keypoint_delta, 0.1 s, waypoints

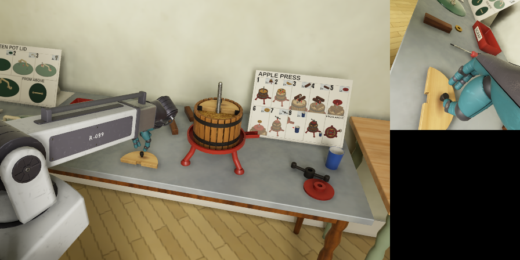R -193 704 981, -4 100 -5, -78 0 62, 27, tips 15 26 122, 24 68 123, 7 69 123, -9 31 79, -18 32 70. Base. Camera 771, 2 53 84, 100 -3 0

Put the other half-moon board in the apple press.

R500526500496500503504500497t500501500i500500500m500500500r500500498l500500500
